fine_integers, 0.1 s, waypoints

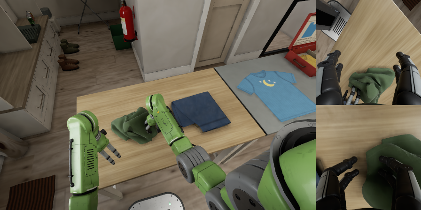R 511 -108 847, 1 1 -100, 0 100 1, 50, tips 18 -33 146, 18 33 147, -18 33 147, -18 -33 147. L 406 165 951, 0 0 -100, 77 64 0, 126, tips 18 74 147, 18 -74 147, -18 -74 147, -18 74 147. Base. Camera 103 -18 1650, 57 -15 -81, -25 -97 0
51093,-10808,84704,34,31299,119,4994,1842,-3337,14635,1842,3258,14655,-1842,3303,14667,-1842,-3257,14655,40560,16479,95092,13311,28431,-13,12610,1843,7400,14657,1843,-7407,14654,-1842,-7407,14654,-1842,7408,14653,0,0,0

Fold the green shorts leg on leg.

50981,-10760,84447,-1,31424,4,3851,1842,-2623,14535,1842,2200,14455,-1842,2240,14462,-1842,-2249,14455,40518,16531,95068,13312,28432,-14,12610,1842,7400,14657,1842,-7407,14654,-1842,-7407,14654,-1842,7408,14653,-23,4,0
